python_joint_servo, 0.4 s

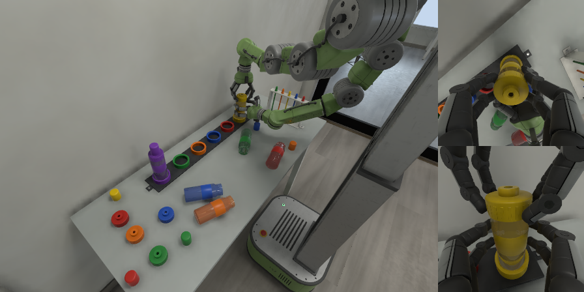R joints -30 -10 13 59 63 49 16, 554 -118 846, 96 -20 -21, -21 -98 0, 53, tips 19 -35 146, 18 34 146, -18 35 146, -18 -37 147. L joints -34 40 19 25 148 102 -124, 556 -118 904, 0 1 -100, -60 -80 -1, 44, tips 20 29 146, 18 -30 146, -18 -31 146, -18 31 146. Torso joints 822. Base. Camera -3 755 1507, 46 -57 -69, -76 -64 2
right.servo_j([-0.516, -0.175, 0.221, 1.033, 1.108, 0.851, 0.283])
right.gripper.move(0.053)
right.move_thumb(0.019, -0.035, 0.146)
right.move_index(0.018, 0.034, 0.146)
right.move_middle(-0.018, 0.035, 0.146)
right.move_ring(-0.018, -0.037, 0.147)
left.servo_j([-0.590, 0.700, 0.325, 0.444, 2.578, 1.780, -2.172])
left.gripper.move(0.044)
left.move_thumb(0.020, 0.029, 0.146)
left.move_index(0.018, -0.030, 0.146)
left.move_middle(-0.018, -0.031, 0.146)
left.move_ring(-0.018, 0.031, 0.146)
torso.move(0.822)
base.move(0.000, 0.000, 0.000)

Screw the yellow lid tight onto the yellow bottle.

right.servo_j([-0.566, -0.245, 0.248, 1.091, 1.139, 0.895, 0.240])
right.gripper.move(0.073)
right.move_thumb(0.019, -0.045, 0.146)
right.move_index(0.018, 0.044, 0.146)
right.move_middle(-0.018, 0.045, 0.146)
right.move_ring(-0.018, -0.045, 0.146)
left.servo_j([-0.590, 0.644, 0.436, 0.468, 2.527, 1.888, -2.229])
left.gripper.move(0.061)
left.move_thumb(0.019, 0.039, 0.146)
left.move_index(0.018, -0.039, 0.147)
left.move_middle(-0.018, -0.040, 0.146)
left.move_ring(-0.018, 0.040, 0.146)
